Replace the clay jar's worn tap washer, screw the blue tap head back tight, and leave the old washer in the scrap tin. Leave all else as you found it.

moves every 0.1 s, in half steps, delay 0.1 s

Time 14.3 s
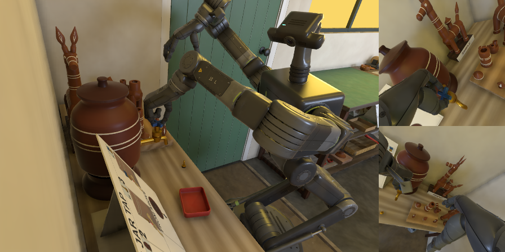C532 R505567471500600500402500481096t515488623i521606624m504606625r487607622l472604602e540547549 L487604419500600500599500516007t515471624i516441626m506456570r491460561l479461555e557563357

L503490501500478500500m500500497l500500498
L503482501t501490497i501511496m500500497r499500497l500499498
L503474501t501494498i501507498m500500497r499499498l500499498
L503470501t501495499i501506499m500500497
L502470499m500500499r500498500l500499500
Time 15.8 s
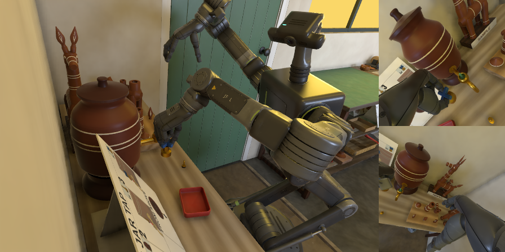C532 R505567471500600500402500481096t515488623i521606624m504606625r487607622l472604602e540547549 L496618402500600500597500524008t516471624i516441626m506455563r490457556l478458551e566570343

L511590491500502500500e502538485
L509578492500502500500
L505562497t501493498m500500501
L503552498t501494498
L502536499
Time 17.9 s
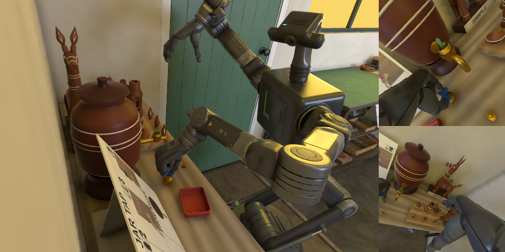C532 R505567471500600500402500481096t515488623i521606624m504606625r487607622l472604602e540547549 L498640401500600500598500521010t515473624i516440626m506456566r490458558l478459553e566581340

L503492501t500503500i499497500
L503478501t500503500i499497500
L501462502t500501500i499495500m500500502r500500502l500500502
L496442509t500499500m500502504r500502503e497466511
L490426522t500497500m500501504r500502504l501503503
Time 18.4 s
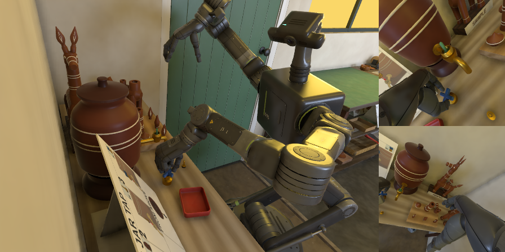C532 R505567471500600500402500481096t515488623i521606624m504606625r487607622l472604602e540547549 L498635401499600500598501521016t515476624i515435626m507456567r490458559l478459554e567578341

L481412539m500501504r500502504l501502503
L472404551m500501503r500501503l500501504
L468402556500498500500m500500502
L469406558m500500502r500500502l500500502e466452560
L473418553e472452559
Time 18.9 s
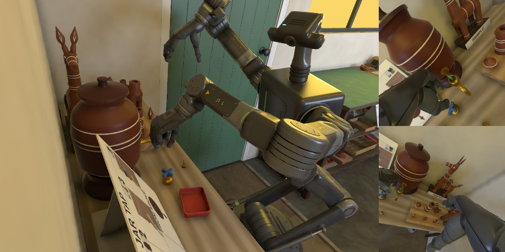C532 R505567471500600500402500481096t515488623i521606624m504606625r487607622l472604602e540547549 L492614411500600500598500522013t515473624i515433626m507458572r490460564l478461558e560567351

L477436547m500499502l501500501
L485478530500500500500r500499501
L494518513
L498536501
L501528497
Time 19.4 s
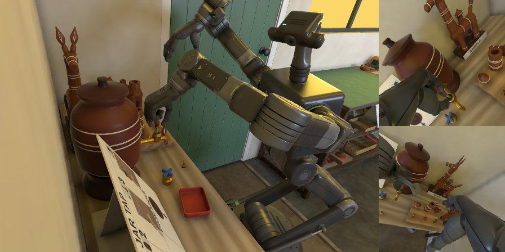C532 R505567471500600500402500481096t515488623i521606624m504606625r487607622l472604602e540547549 L487607419500600500598500522014t515473624i515433626m507457574r490460566l479461560e556564358

L503514498
hold
hold
hold
R502498499
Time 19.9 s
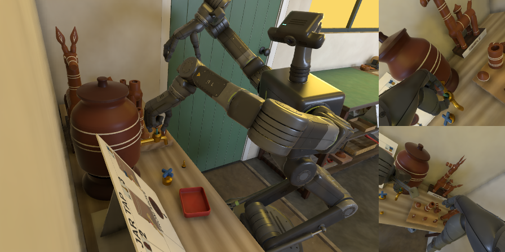C532 R505567471500600500402500481096t515488623i521606624m504606625r487607622l472604602e540547549 L487610419500600500598500522014t515473624i515433626m507457574r490460566l479461560e556565358

Lt500496500i501507499
hold
Li501507499
Lt499496500i500505500
hold
Lt499497500i500503500
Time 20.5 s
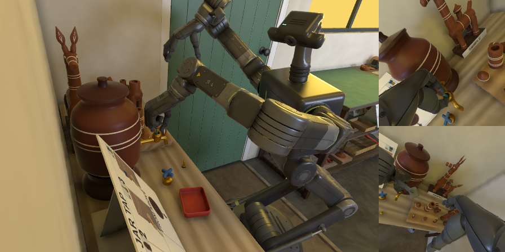C532 R505567471500600500402500481096t515488623i521606624m504606625r487607622l472604602e540547549 L487610419500600500598500522004t515468624i516441625m507457574r490460566l479461560e556565358

Lt500496500i500505500
Lt500496500
Lt500496500i500504500
Lt500496500i500505500
Lt501498499i501504499
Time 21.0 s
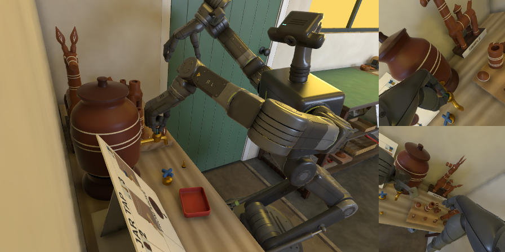C532 R505567471500600500402500481096t515488623i521606624m504606625r487607622l472604602e540547549 L487610419500600500598500522000t515464625i516445626m507457574r490460566l479461560e556565358

Lt501496499i501506498m500500498r500500498l500500498
L502494499t501496498m500500497r500500497
L503488501t501493498i501506498m500500497l500500497
L503476501m500500497r500500497
L503468501m500500497l500500498
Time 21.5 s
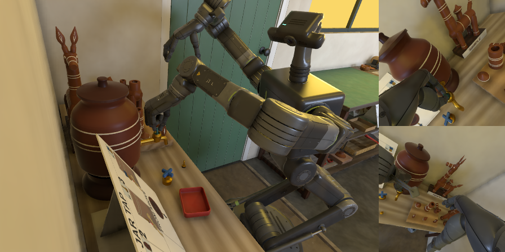C532 R505567471500600500402500481096t515488623i521606624m504606625r487607622l472604602e540547549 L487608419500600500598500522000t515464624i517447626m507457570r491460563l479461557e556564358

L506466494
L513470487t500494499m500500498r499499498l500499498
L526488470
L541510452e537504452
L554532435
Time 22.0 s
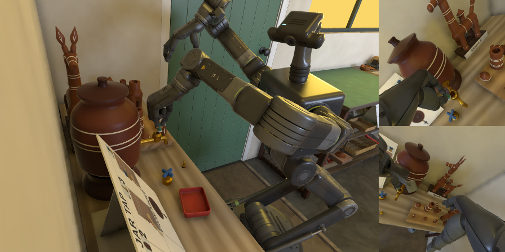C532 R505567471500600500402500481096t515488623i521606624m504606625r487607622l472604602e540547549 L491604414500600500598500522000t515463625i517447626m507456568r490459560l478460554e560563353

L564544427
L566552423
L566556423
L565558422
L564562424499498498500e580542438
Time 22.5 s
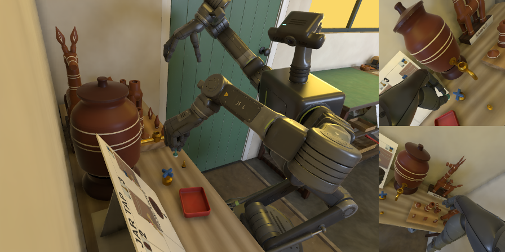C532 R505567471500600500402500481096t515488623i521606624m504606625r487607622l472604602e540547549 L506617396499600500598501522000t515463625i517446626m507457568r490459560l478460554e576572335

L561562426e582538446
L558560433
L548560444
L536562460
L522560475
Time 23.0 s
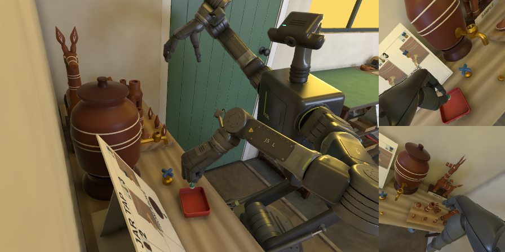C532 R505567471500600500402500481096t515488623i521606624m504606625r487607622l472604602e540547549 L519633381500600500597500523000t515463625i517446626m507457568r490459560l478460554e594582325

L510552489
L502542499
L501530502
L501516502
hold
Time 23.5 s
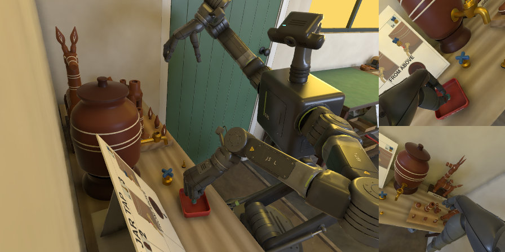C532 R505567471500600500402500481096t515488623i521606624m504606625r487607622l472604602e540547549 L520642379500600500597500523000t515463625i517446626m507457568r490459560l478460554e595586324

hold
Lt502494498
hold
L501498502t501496499i500505499
L501498502500502500500t500499500i500502500
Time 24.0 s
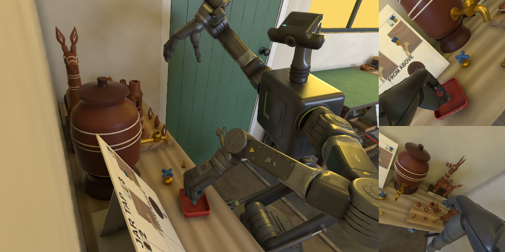C532 R505567471500600500402500481096t515488623i521606624m504606625r487607622l472604602e540547549 L520643379500600500597500523000t515463624i516446626m507457568r490459560l478460554e595586324

L501498502500504500500t499501500i500500499
Lt499501500i500499499
Lt500502500i500497500
Lt500501500i500495500
L503492501t500504499i499489499m500500501r500500501l500500501
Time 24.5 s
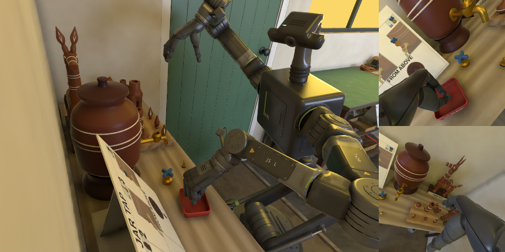C532 R505567471500600500402500481096t515488623i521606624m504606625r487607622l472604602e540547549 L520643379500600500598500521000t514467625i517448626m507457568r490459560l478460554e595587324

L503478501t501508499i498480499m500500504r500500502l500500502
L501462506t501506499i498484499m500500505
L497454523t500503500i499494500m499500505r500500502l500500502e482474509
L493456546i500503500m499500502r500500502e457468518
L488472577500500500500t500499500m500500502r500500502l500500502e426468532
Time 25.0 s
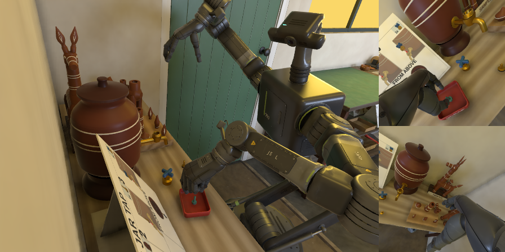C532 R505566471500600500402500481096t515488623i521606624m504606625r487607622l472604602e540546549 L519635383500600500598500521013t515473624i515432626m506457573r490459563l478460557e593582325

L482490602t500499500r500500502e399474549
L480500615r500500502e388476562
L482502613500498500500l501501501e390480573
L485500604e404482574
L487502592r500501501
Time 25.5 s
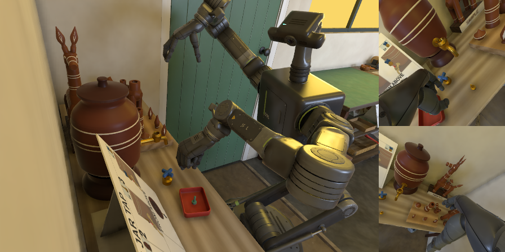C532 R505567471500600500402500481096t515488623i521606624m504606625r487607622l472604602e540546549 L514635408500600500598500522011t515472624i515434625m507457574r490459565l478460559e568577340

L488504577
L490506562
L494512541
L499516522
L500514507
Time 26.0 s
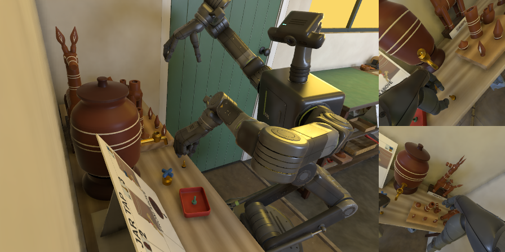C532 R505567471500600500402500481096t515488623i521606624m504606625r487607622l472604602e540546549 L512637422500600500598500522011t515472624i515434625m507457574r490460566l479461559e556577351

L501504502
hold
hold
L503510498t500495500i500504500
L505522497
L505528497t500499500i500501500
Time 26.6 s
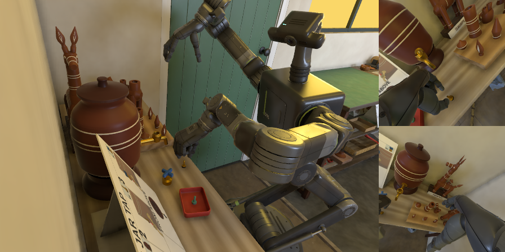C532 R505567471500600500402500481096t515488623i521606624m504606625r487607622l472604602e540546549 L512639422500600500598500522009t515470624i515436625m507457574r490460566l479461559e556579351

L502522499t501496499i501505499m500500498r500499498l500500499
L502516499t500499500i500502500m499500500r500499500l500500501
L500510500t500496499i500504499m500500499l501500500e498500501
Lt500497499i500503499m500500498r500500498l501500498
Lt500501500i500499500m500500501r500501501l501500500
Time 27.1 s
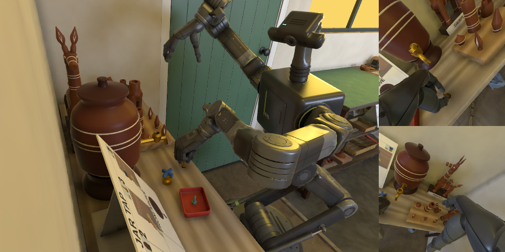C532 R505567471500600500402500481096t515488623i521606624m504606625r487607622l472604602e540547549 L512644421500600500598500522002t515466624i516441625m506457573r490459566l479461559e555581351

Lt500502501l500500501
Lr500500502
hold
Lt500496500i500503500
Lt500495500
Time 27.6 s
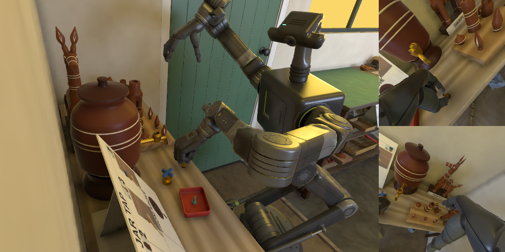C532 R505567471500600500402500481096t515488623i521606624m504606625r487607622l472604602e540547549 L512644421500600500598500522003t515467624i516440625m506457574r490460566l479461560e555581351

Lt500495500
Lt500495500i500503500
Lt500496500i500503501
hold
Lt500497499i500503499m500500499r500500499l500500499
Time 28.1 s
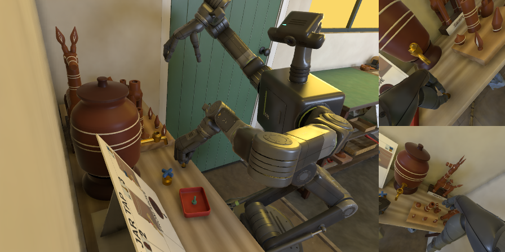C532 R505567471500600500402500481096t515488623i521606624m504606625r487607622l472604602e540547549 L512644421500600500598500522000t515461625i516443626m506457574r490460566l479461560e555581351

Lt500496498i501505497m500500497r500500497l500500497
L502496499t500494498i501506498
L503490501t500492498i501507498m500500497r500500497
L502474499m500500497r500500497l501499498
L501456497t501493498m500500497l501499498
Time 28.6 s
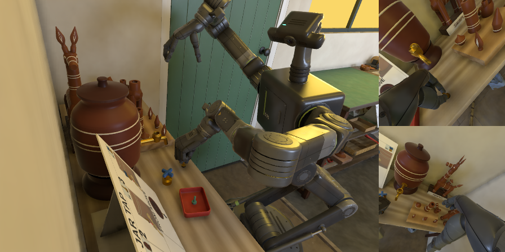C532 R505567471500600500402500481096t515488623i521606624m504606625r487607622l472604602e540547549 L512643421500600500598500522000t514460625i516444626m506457571r490460563l479460557e556580351

L498434492
L492414486500498500500t502493498m500500498r500499498l500500499
L486398480e527450486
L479386477e527446491
L464386482e521450499
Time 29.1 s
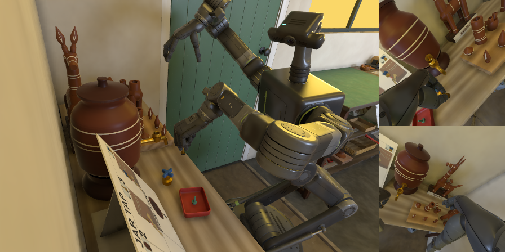C532 R505567471500600500402500481096t515488623i521606624m504606625r487607622l472604602e540546549 L509622418500600500597500523000t515460625i516444626m506456568r490459560l479460555e561570349

L444396492e503458517
L428416501
L421434508
L426458509
L440478508
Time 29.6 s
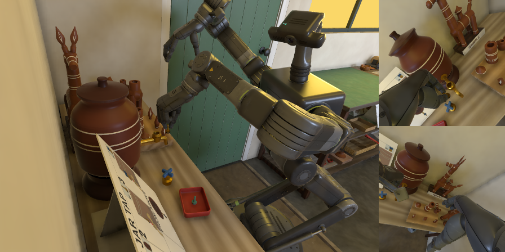C532 R505567471500600500402500481096t515488623i521606624m504606625r487607622l472604602e540546549 L493603418501600500597499523000t515460625i516444626m506456568r490459560l479460555e558563355

L457496507
L479510503
L494516501
hold
hold
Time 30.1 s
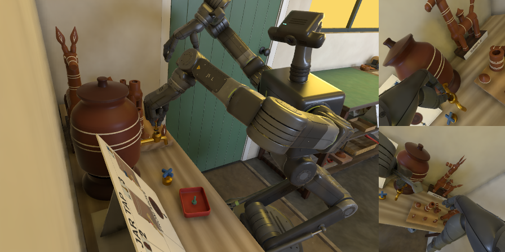C532 R505567471500600500402500481096t515488623i521606624m504606625r487607622l472604602e540546549 L487605419500600500597500523000t515460625i516444626m506456568r490459560l479460555e555565358

hold
hold
L504502500499500505500
L509506499498500508500
L510508501498500508500
L507506500499500505500
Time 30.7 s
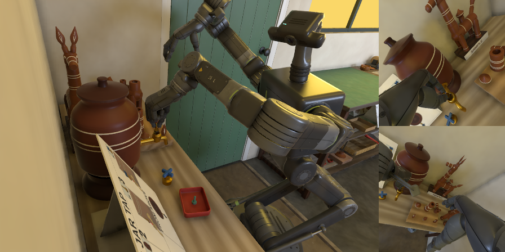C532 R505567471500600500402500481096t515488623i521606624m504606625r487607622l472604602e540546549 L488606419496600499597504523000t515460625i516444626m506456568r490459560l479460555e556565357

L503506501
L502506499
L502508499e499498503
L503508501
L503508501
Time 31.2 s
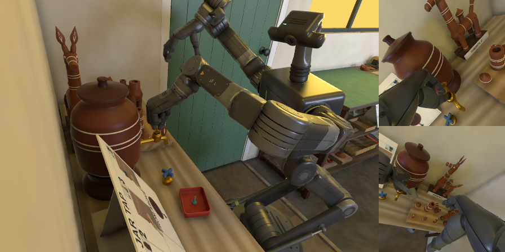C532 R505567471500600500402500481096t515488623i521606624m504606625r487607622l472604602e540546549 L488608419495600499597505523000t515460625i516444626m506456568r490459560l479460555e556565357

L503510501
L502508499
L502506499
hold
hold
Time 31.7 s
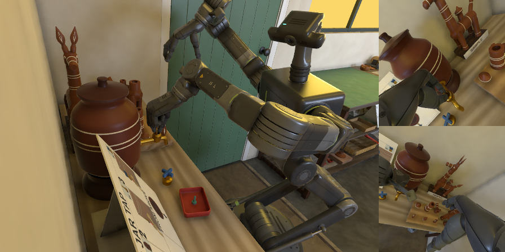C532 R505567471500600500402500481096t515488623i521606624m504606625r487607622l472604602e540546549 L488611419495600499597505523000t515460625i516444626m506456568r490459560l479460555e556566357

hold
L503498501500498500500t502495499i501505499
L503498501500496500500t500498500i500502500
L503498501500496500500t500501500i500499500
Lt500501500
L502496499t500502499i500498499
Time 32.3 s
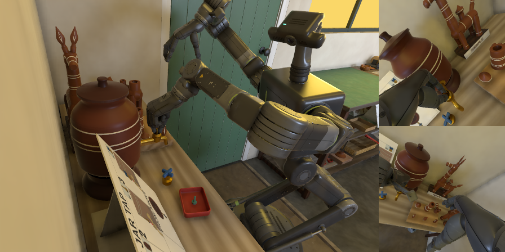C532 R505567471500600500402500481096t515488623i521606624m504606625r487607622l472604602e540546549 L488611419495600499597505525000t515461625i516443626m506456568r490459560l479460555e555566357

L502492499t500502500i499497500
L502480499t500507500i499494500m500500501r500500501l500500501
L503470498t500511500i499490500m500500502r500500502l500500502
L507466491t500515500i499486500m500500502r500499503
L514474480t500513500m500500502r500500503l500500502
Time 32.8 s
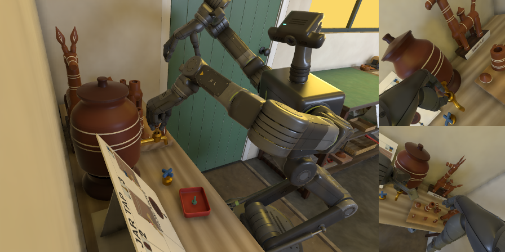C532 R505567471500600500402500481096t515488623i521606624m504606625r487607622l472604602e540546549 L488607419495600499597505525009t515470625i515435626m506456569r490459561l478460556e556564357

L524502462501500497500i500493500m500500502l500500502
L534532447m500500502r500500502
L536562443501500495500m500500502r500500502e534532445
L534576447m500500503l500500501e533536450
L527580456501502495500r500501501e528536458
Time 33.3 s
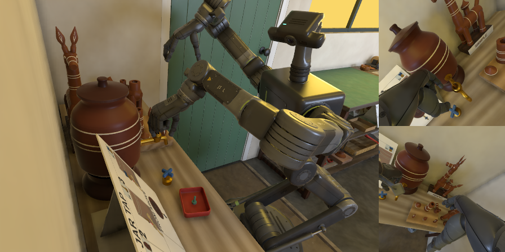C532 R505567471500600500402500481096t515488623i521606624m504606625r487607622l472604602e540547549 L494613408498600499597502525024t515480625i515426626m506457572r490459565l478460558e563569347

L525572464r500501501l501501501e522540466
L520562474l501501501e517536474
L513554483e509532483
L507540491e504522491
L505530497e499512498
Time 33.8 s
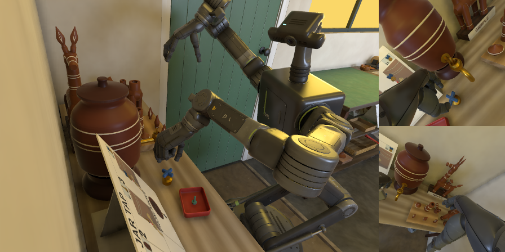C532 R505567471500600500402500481096t515488623i521606624m504606625r487607622l472604602e540546549 L498629401499600500597501524025t515481625i515425626m506457574r490460566l479461560e567577341

L502516499
hold
hold
hold
L501512502502504499500t500494500i500506500
L498526501501506497500
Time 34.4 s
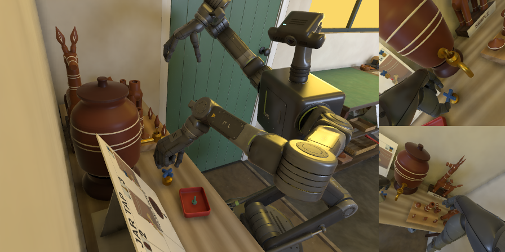C532 R505567471500600500402500481096t515488623i521606624m504606625r487607622l472604602e540546549 L499632401499600500597501524025t515481625i515426626m506457574r490460566l479461560e567578340

L500534500t500494500i500506500
L500530500t500494500i500507500
L503522501t500494500i500506500
L503512501t500494500i500507500
Lt500495500i500507500
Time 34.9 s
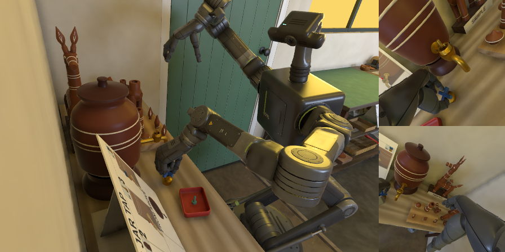C532 R505567471500600500402500481096t515488623i521606624m504606625r487607622l472604602e540546549 L498640401501600500598499521010t515471625i515436626m506457574r490460566l479461560e566582340

Lt500499500
Lt501494498i501506498r500500499
Lt501489497i502511496m500500497r500500497l500500498
Lt501485495i502513495
Lm500500497r500500497l501500497
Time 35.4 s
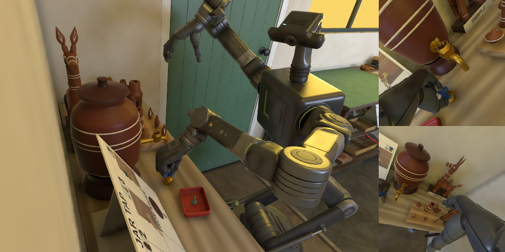C532 R505567471500600500402500481096t515488623i521606624m504606625r487607622l472604602e540546549 L498640401501600500598499521006t515469625i515439626m507456572r490460564l479461558e566582340

L501494502t501485496i502514496m500500497r500500497l501499497
L501488502m500500497
L501470502i502514495m500500497r500500497l500500498
L499454503m500500497r500500497l500500498
L497434507
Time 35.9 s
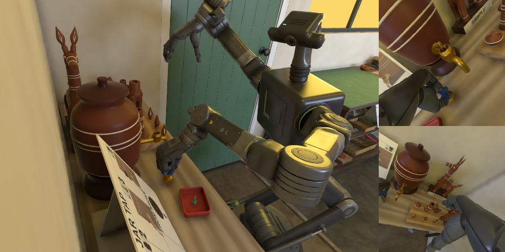C532 R505567471500600500402500481096t515488623i521606624m504606625r487607622l472604602e540546549 L498636401501600500598499521006t515468625i515439626m507456568r491460560l479460555e566580340

L494418513500498500500m500500497r500499497l500499498e495458515
L490402518500496500500e489448525
L487392524m500500497l500499498e485444530
L487388524500496500500r499499499e487446533
L488390523498496501500e488448535
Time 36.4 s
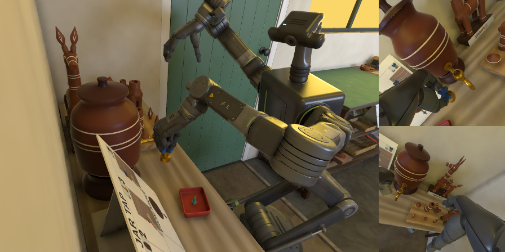C532 R505567471500600500402500481096t515488623i521606624m504606625r487607622l472604602e540546549 L495613405501600500597499524006t515468625i515439626m507456564r490459557l479459552e564569346

L488392523498494501500m500499499r499499499l500499499e488450538
L486402527500494500500e485454541
L478428537500494500500
L472460547500494500500r500498499
L472492547500494500500
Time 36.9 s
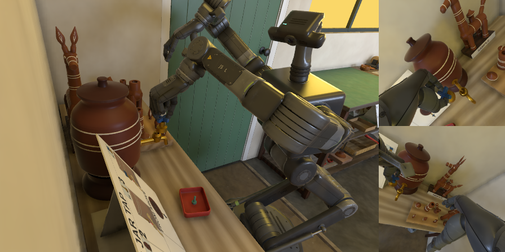C532 R505567471500600500402500481096t515488623i521606624m504606625r487607622l472604602e540546549 L491594413501600500596499528006t515468625i515439626m507455563r490458556l478458551e560559356

L477510539501494502500
L487520522
L496518509
L501510502
hold
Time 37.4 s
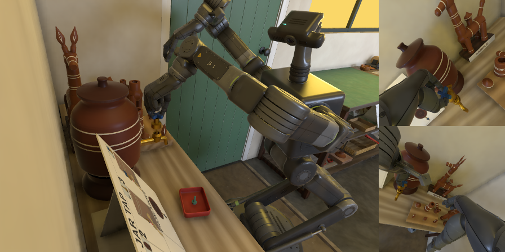C532 R505567471500600500402500481096t515488623i521606624m504606625r487607622l472604602e540546549 L487597419500600500595500531006t515468625i515439626m507455563r490457555l478458551e556560361

hold
hold
L502500499
L503500498500500496500
L503504498501500495500
L502506499
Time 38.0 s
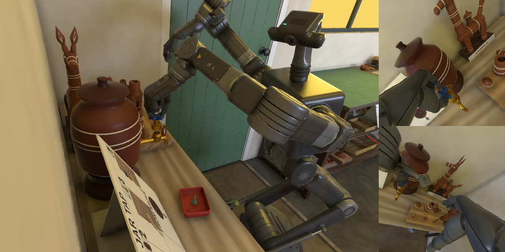C532 R505567471500600500402500481096t515488623i521606624m504606625r487607622l472604602e540546549 L487598419502600500595498531006t515468625i515439626m507455563r490457555l478458551e555560362

L502510499
L503510498
L503510498
L502510499
L502510499
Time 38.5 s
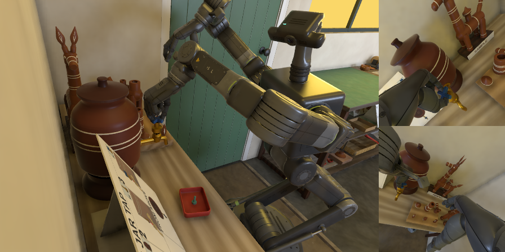C532 R505567471500600500402500481096t515488623i521606624m504606625r487607622l472604602e540546549 L487601418503600501595497531006t515468625i515439626m507455563r490457555l478458551e555562361

L503510501
L503510501e498502501
L503512501
L502510499500504500500
L502508499500518500500
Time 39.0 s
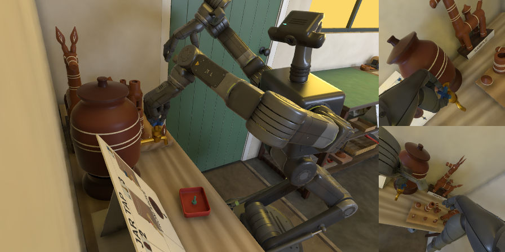C532 R505567471500600500402500481096t515488623i521606624m504606625r487607622l472604602e540546549 L487603418502600501595498530006t514468624i515438626m507455563r490457555l478458551e555562360

L503496501500498500500
L503490498
L502490499
hold
hold
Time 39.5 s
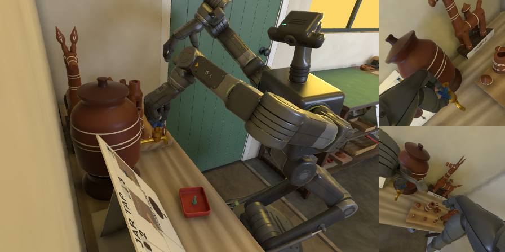C532 R505567471500600500402500481096t515488623i521606624m504606625r487607622l472604602e540546549 L487603419502600501595498531006t515469625i515440625m507455563r490457555l478458551e555563360

hold
L503500498499500498500
hold
L503498498500500496500
L503500498t503485495i502512496
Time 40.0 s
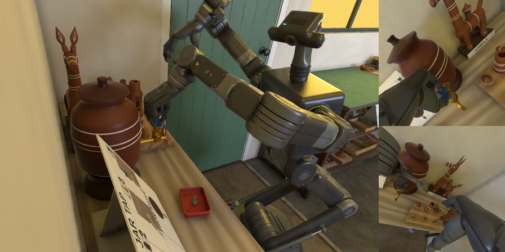C532 R505567471500600500402500481096t515488623i521606624m504606625r487607622l472604602e540546549 L487603418504600501595496531006t515469625i515440625m507455563r490457555l478458551e555563361

L502502499
L502504499
L502504499500504500500
L503502501500518500500
L502500499500532500500
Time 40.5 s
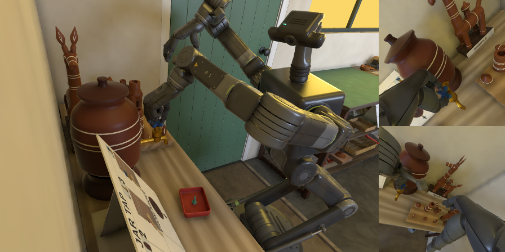C532 R505567471500600500402500481096t515488623i521606624m504606625r487607622l472604602e540546549 L487604418505600500596495527006t517468625i516439625m507455563r490457555l478458551e555564360

L501498497501540502500t499486496i502513496
L502500499501542502500
L502498499500542500500e511514479
L502498499500542500500
L502498499500542500500
